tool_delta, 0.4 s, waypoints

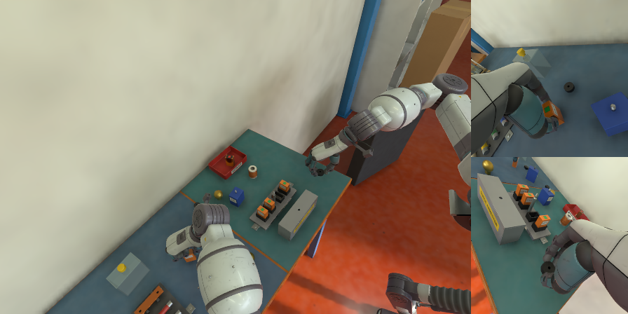R 264 852 661, 0 100 -1, -100 0 9, 21, tips 21 37 153, 33 79 154, 8 77 155. L -248 873 352, 0 100 0, 97 0 24, 14, tips 21 -34 153, 23 -83 154, 9 -54 89. Base. Camera 923, -7 74 67, 100 10 0

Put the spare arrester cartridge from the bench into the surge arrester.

R500500500500500500485t502522494i498487496m500491497 L500501440500500500486t506452479i509547477m500500493 B500500500
